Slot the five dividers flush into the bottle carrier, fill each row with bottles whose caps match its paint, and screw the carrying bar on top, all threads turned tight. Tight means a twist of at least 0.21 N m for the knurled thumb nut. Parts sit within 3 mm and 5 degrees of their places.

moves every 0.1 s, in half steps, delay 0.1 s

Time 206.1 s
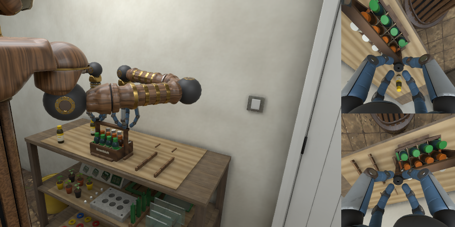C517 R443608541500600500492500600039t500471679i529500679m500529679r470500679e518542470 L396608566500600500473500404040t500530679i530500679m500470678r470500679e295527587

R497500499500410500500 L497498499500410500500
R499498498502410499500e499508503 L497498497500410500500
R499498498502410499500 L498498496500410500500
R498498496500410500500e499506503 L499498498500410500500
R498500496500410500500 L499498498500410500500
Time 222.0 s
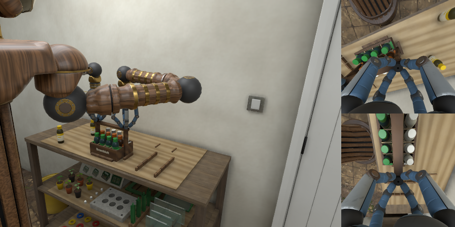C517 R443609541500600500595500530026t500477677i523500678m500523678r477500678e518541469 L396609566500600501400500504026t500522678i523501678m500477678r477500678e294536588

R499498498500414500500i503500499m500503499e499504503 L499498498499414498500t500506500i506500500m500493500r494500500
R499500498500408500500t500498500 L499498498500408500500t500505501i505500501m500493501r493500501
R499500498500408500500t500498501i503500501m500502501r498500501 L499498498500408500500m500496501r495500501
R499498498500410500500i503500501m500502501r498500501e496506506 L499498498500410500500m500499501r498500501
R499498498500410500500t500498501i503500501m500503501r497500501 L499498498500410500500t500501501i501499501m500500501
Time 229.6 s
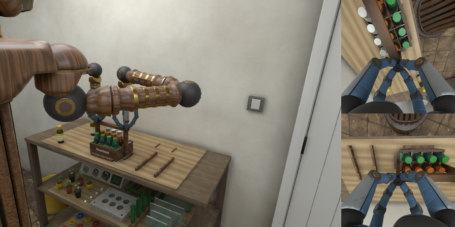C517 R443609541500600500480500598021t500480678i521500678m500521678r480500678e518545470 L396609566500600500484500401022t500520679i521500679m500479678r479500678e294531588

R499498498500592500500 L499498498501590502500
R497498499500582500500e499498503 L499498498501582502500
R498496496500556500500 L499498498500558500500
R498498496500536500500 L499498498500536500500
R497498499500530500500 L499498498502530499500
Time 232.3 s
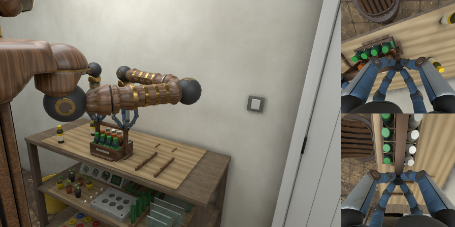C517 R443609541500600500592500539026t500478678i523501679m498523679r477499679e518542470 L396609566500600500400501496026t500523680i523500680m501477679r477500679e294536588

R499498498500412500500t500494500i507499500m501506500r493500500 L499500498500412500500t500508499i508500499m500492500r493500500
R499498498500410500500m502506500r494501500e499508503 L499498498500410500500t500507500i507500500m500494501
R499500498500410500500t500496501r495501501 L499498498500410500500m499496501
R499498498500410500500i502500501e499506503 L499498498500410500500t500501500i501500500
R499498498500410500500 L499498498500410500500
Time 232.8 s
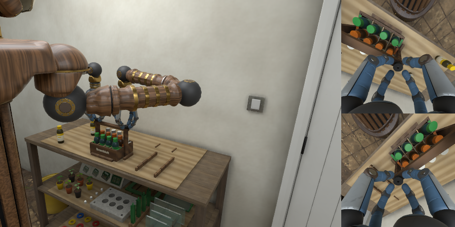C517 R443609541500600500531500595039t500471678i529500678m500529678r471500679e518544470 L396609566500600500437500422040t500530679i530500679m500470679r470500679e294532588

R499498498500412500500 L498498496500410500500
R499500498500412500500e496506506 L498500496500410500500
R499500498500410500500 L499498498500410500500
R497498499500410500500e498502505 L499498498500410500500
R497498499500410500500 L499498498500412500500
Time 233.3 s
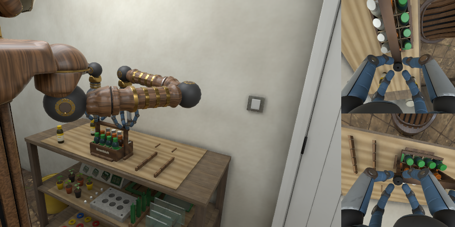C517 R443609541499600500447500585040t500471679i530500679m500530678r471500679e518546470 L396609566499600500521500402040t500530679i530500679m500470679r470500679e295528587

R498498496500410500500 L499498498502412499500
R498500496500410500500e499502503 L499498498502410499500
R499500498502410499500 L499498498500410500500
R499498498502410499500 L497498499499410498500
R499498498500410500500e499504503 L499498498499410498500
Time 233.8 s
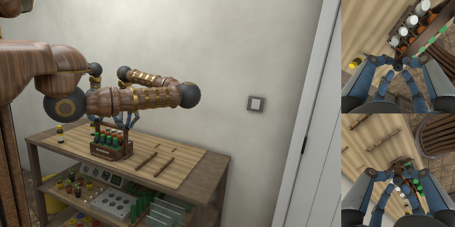C517 R442609541499600500401500512040t500471679i530500679m500530678r471500679e518547470 L396609566499600500589501453040t500530679i530500679m500470679r470500679e295524586

R499498498500412500500 L498498496500410500500
R499498498502412499500 L499498498500410500500
R499498498502410499500e499502503 L499498498500410500500e504490500
R499498498500410500500 L499500498500410500500
R499500498500410500500 L499500498500412500500
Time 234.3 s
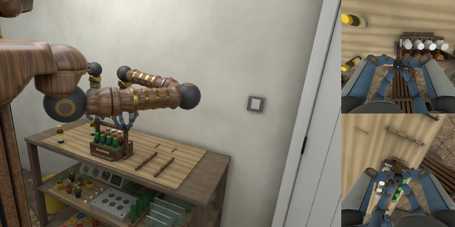C517 R443608541500600500427500432040t500471679i530500679m500530678r471500679e518548470 L396608566500600499592500539040t500530679i530500679m500470679r470500679e295519585

R498500496500410500500e499506503 L499498498500412500500
R499498498502410499500 L499498498500410500500
R499498498502410499500e500502500 L498498496500410500500
R498498496500410500500 L498498496500410500500
R498498496500410500500 L499498498500410500500
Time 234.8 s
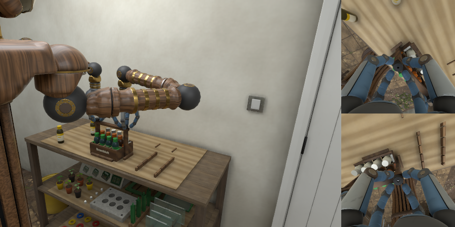C517 R443609541500600500507500400040t500471679i530500679m500530678r471500679e518549470 L396608566500600499529500596040t500530679i530500679m500470679r470500679e296513584

R499500498500412500500e499504503 L497500499500410500500
R500498500500430500500 L499498498500428500500
R499498498500464500500 L498498496500466500500
L499496498500492500500
hold
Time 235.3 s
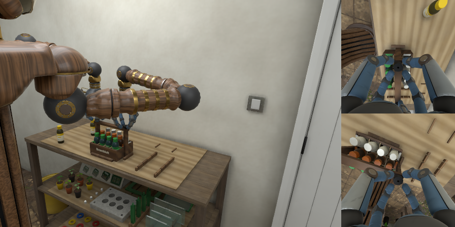C517 R443609541500600500562500422040t500471679i530500679m500530678r471500679e518549470 L396609566501600500469500595040t500530679i530500679m500470679r470500679e297508582

hold
Rt500505500i495500500m500496500r505500500 L499500498501502502500t500495500i495500500m500505500r505500500e505516507
R497500499t500510500i489500500m500490500r511500500 L500502500t500489500i489500500m500511500r511500500e504522509
Rt500512500i487500500m500489500r513500500 Lt500488500i487500500m500513500r512500500e503518507
R499498498501506502500t500505500i494500499m500490500r506500499 L499500498500504500500t500497499i495500498m500504498r505500498e503522507
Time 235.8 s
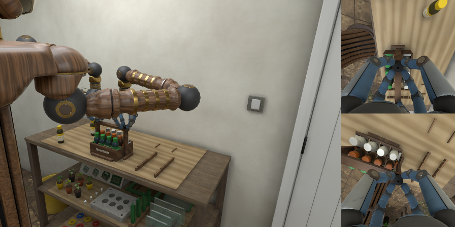C517 R443609541500600500562500421027t500477679i524500680m500524679r477500680e518549470 L396609567500600500470500595026t500522679i523500680m500476680r476500680e297510583

R499498498501532502500i497500498m500498499 L498498496500532500500t500493496i488500493m500512493r511500494e499536512
R499500498500560500500t500508495i487500492m500489493r512500493 L499500498500560500500t500487491i480500487m501520487r519500488
R499498498500488500500t500514492i478501488m499481488r520500488 L499498498500486500500t500485491i478500487m501521487r522499487
Rt500517489i474501484m499475484r526499484 Li479501488m502521488r520498488
Rt500516490i475500485m499476485r525499485 Lm501521488r520499488
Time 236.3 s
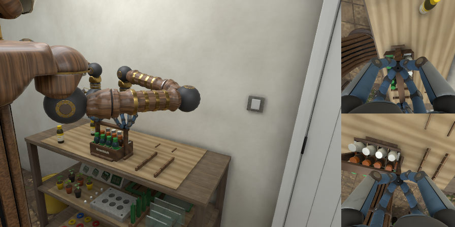C517 R443609542499600500556500417022t500480679i521500679m500521679r480500679e518550470 L396609567500600499475500597021t500520678i520500678m500479678r480500678e296514584

hold
hold
R498496496500538500500e502492499 L499496498500540500500t500490495i484500491m500516492r515500492
R498496496500578500500 L499496498500580500500e502518505
R499496498500590500500 L499496498500590500500t500488493i482501489m501518490r517499490
R499496498500590500500 L499498498502590499500t500486492i480502488m502521488r520498488
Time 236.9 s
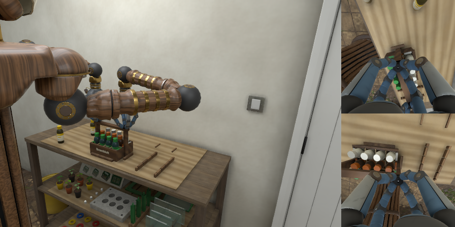C517 R443609541499600500530500405021t500480678i521499679m501521678r480500679e518549470 L396609567499600499505501600021t500520678i520499678m499479678r479501678e296516584

R499494498500590500500 L498496496502590499500t500485491i477502486m502523486r523498486
R499496498500590500500e499496503 L498496496500590500500i478502487
R499496498500590500500 L498496496500590500500m503522487r522497487
R498496496499592498500i475503485m496477486r524497485 L498496496500590500500i478503487
R498496496499592498500e500492504 L498496496500590500500t500486492i480504488m505521488r521495488
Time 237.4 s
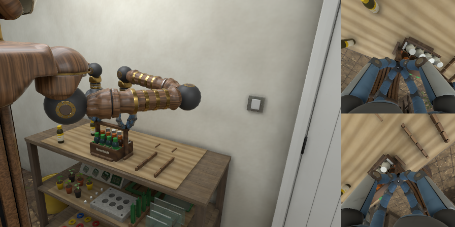C517 R443609541500600500446500416021t500480678i521498679m502521678r481502678e518549470 L396609567500600500580500560021t500520678i520499678m497480678r479502678e295521586

R498496496500590500500i475505486r524495486 L498496496500592500500t500485491i479505487m506522487r523494486
R498496496500590500500 L498496496500592500500i479506487m507522487
R499496498500592500500i475507485m492477486r523492486e501498502 L498496496500592500500i479507487m508522487r523492486
R499496498500590500500i475509485m490477486r522490486 L498498496500590500500i479509487m510522487
R498496496500570500500i475510485m488477486r522488487 L496496495500572500500i479511488m511522487r523489486
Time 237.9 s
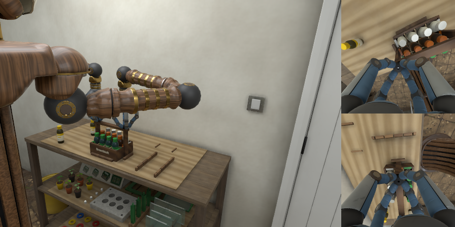C517 R443609541500600500402500479020t500480678i521496679m506520678r482504678e518547470 L396609567500600500599500486021t500520678i519496678m495480678r480504678e295526587

R497498497500466500500i475512485m487477486e499504503 L497498499500466500500i479514488m513522487r522487487e501508502
Rt501516491m486477486r522486486 Li477518486m514521487r519484488e506494499
hold
Lr518487489
R498498501t501516491i477509486m493477487r525491485
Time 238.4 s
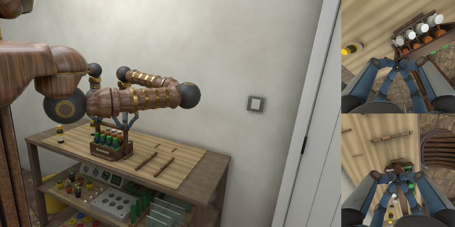C517 R443609541501600500401501489021t500480678i519499678m500520678r479500679e518547470 L396609566500600500597500475021t500521678i522497679m498480678r482503677e295526587

R498498501500524500500 L499498503500520500500i474516484m510521487r518487489
R498498501500560500500 L499498503500558500500
R498498501500586500500e499496503 L501498502500584500500e499512503
R497498499500596500500t501516491i476512486m488477486r525487485 L501498502500594500500t500484491m514521487r518484489
R497498499500586500500t501516491i476514485m486477486r524485485 L501498502500586500500
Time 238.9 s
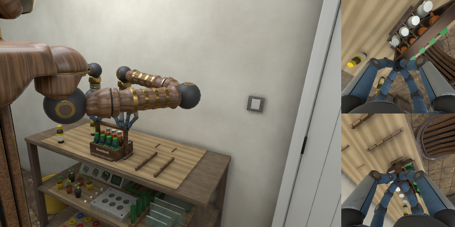C517 R443609541501600500404501526021t500480678i520496679m505520678r481503679e518547470 L396609566500600500581500442020t500520678i522494678m495480677r482505677e294528587

R499498498500492500500t501517490i476516485m484478485r524483484e499504503 L499498498500492500500t499484491m518520488r518482489
Rt501517490i477518486m483478486e497502503 Lt499483490m520517489r516492490
Lt499483490r514495491
Lt499483490i474518484r513498492
Lt499483490m516517489r512499493
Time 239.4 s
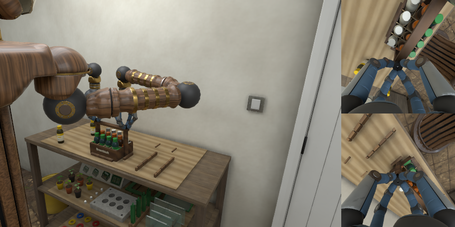C517 R443609541501600500408501539021t500479679i519497679m503520678r479503679e518547470 L395609566500600500572500431019t500521678i523494679m496482677r484493676e294528587

Rt501515491i481512488m488481488r523487486 Lt499485492i477515487m513515491r510500494
R501498502t500506497i492504496m496492496r510496495 L505498498t500494497i490504496m504506497r504500498
R501496502501504502500t500499500i501500500m500501500r499500500 L508494499t500501500i501500500m500499500r500499500
Rt500499500 L508494499m501499500r499500500
R501498502501502502500t500499500i501501500m499502500r498499500 Lt500502500i502502500m502499499r499500499
Rt500499499i501501499m499502499r498499499 Lt500503500i502502500m503499499r500501499
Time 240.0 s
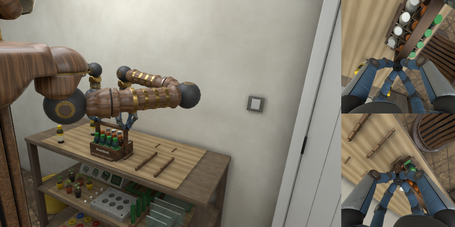C517 R443609541500600500408500540025t500477679i522496679m504522678r478503679e518547470 L396609566499600500572500430024t500522678i524493679m494479678r481492678e295528587

Rt500496500i503502499m499504500r495499500 Lt500505500i505501500m503497499r497501499
Rt500493500i508503499m498508500r493499500 Lt500505500i505503500m505494500r492505500
Rt500495500i508504499m498506501r494498500 L502498499t500504500i504504500m506493500r490505501
Ri505503500m498503501 Li502504500m505494501r493506502
Rt500499500m499501500 Lt500502500i502503500m501497501
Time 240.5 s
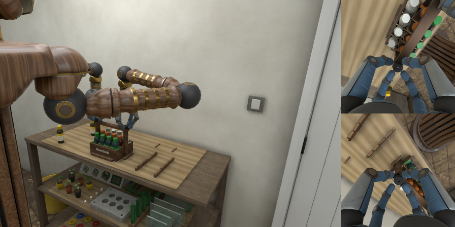C517 R443609542500600500408500540039t500471679i529499678m502529678r472502679e518547470 L397609566500600500572500430036t500528678i529497679m499472678r473497677e295528587

R498492496t500497500i502500501m499503500r496499500 L499492498t500504500i504502500m500497501r497502501
R498484496t500497500e499488503 L499484498i503501500
R499474498e499482503 L499474498r498500500e503490501
R499464498i501500500r499500500e499480503 L498466496e499482498
R502452495e500478500 L495454498r499500500e491476495
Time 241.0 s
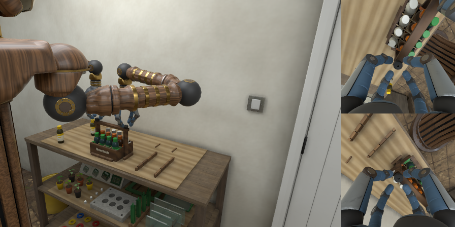C517 R443605542500600500408500540045t500468679i532500679m500532679r467500679e518544470 L397605566500600500572500430046t500533678i533500679m500468679r468500679e295525587

R506438489e503468492 L487438501
R518440477 L471440504
R531448462 L450448507
R545460449 L430460509
R558470437e528464414 L415470511
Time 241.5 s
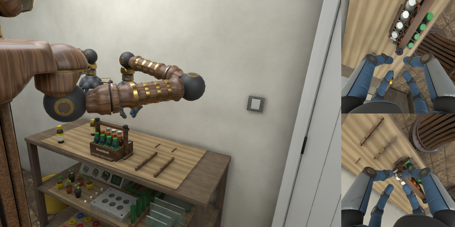C517 R449590535500600501408500540046t500468679i533500679m500533679r467500679e520537464 L388590568500600500572500430046t500533678i533500679m500468679r467500679e287517584

R560478437e526450401 L412478514
R556480438e521476410 L416482513
R547484449e514498433 L431486511
R537488464e510502452 L451488508
R522494480 L471494504
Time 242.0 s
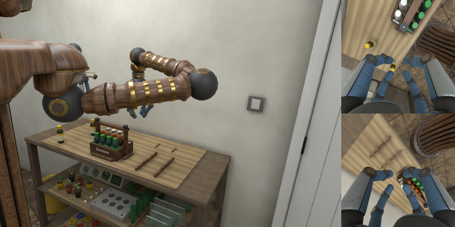C517 R464584520500600501408499540046t500467679i533500679m500533679r467500679e527530439 L367584572500600500572500430046t500533678i533500679m500468679r467500679e264517575

R508498492
hold
L499498498500500500500
hold
hold
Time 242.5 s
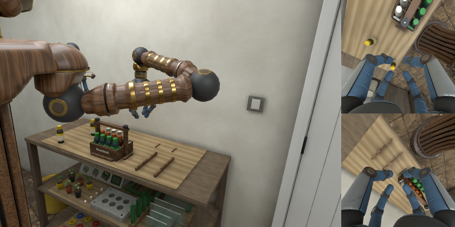C517 R466584518500600500408500540046t500467679i533500679m500533679r467500679e527530436 L365584572500600500572500430046t500533678i533500679m500468679r467500679e260517574

hold
L499500498
hold
hold
hold
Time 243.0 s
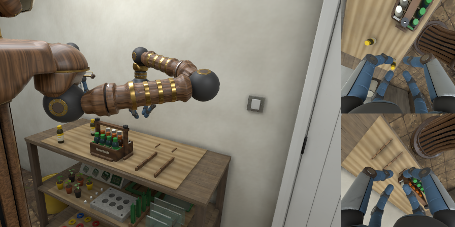C517 R466584518500600500408500540046t500467679i533500679m500533679r467500679e527530436 L365584572500600500572500430046t500533678i533500679m500468679r467500679e260517573

hold
hold
hold
hold
hold
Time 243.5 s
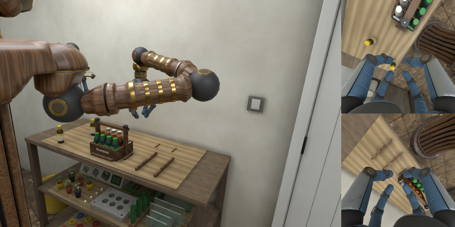C517 R466584518500600500408500540046t500467679i533500679m500533679r467500679e527530436 L364584572500600500572500430046t500533678i533500679m500468679r467500679e260517573

done
